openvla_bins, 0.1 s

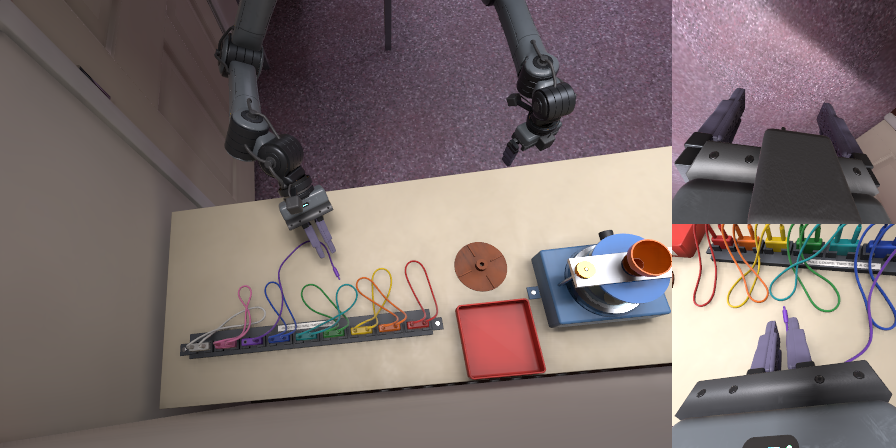R -22 50 857, 40 86 31, -90 43 -5, 14. L 496 -191 1094, 12 35 93, -89 45 -5, 94. Base. Camera 1638, -12 -35 -93

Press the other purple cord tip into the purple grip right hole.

132 138 130 128 128 128 37 128 128 128 128 128 128 255 128 128 128
